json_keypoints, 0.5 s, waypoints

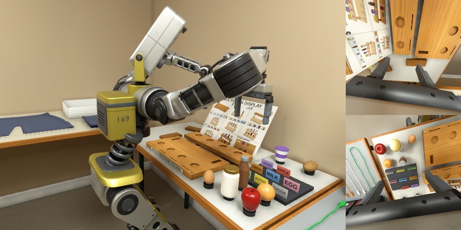R 303 -354 284, 0 0 -100, 0 100 0, 110. L 448 99 222, 4 22 -98, -98 20 0, 70. Base. Camera -331 -823 462, 53 81 -24, 84 -54 3
{"right": {"points": [303.1, -353.7, 403.6, 303.2, -418.7, 283.6, 303.1, -288.7, 283.6]}, "left": {"points": [442.6, 72.8, 338.8, 403.8, 107.6, 221.8, 492.0, 89.9, 221.8]}, "base": [0.0, 0.0, 0.000]}

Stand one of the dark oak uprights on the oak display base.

{"right": {"points": [303.2, -353.6, 403.7, 303.2, -418.7, 283.7, 303.2, -288.7, 283.6]}, "left": {"points": [464.3, 117.0, 292.4, 407.8, 134.7, 178.7, 490.6, 169.9, 178.6]}, "base": [-0.2, -0.1, 0.000]}
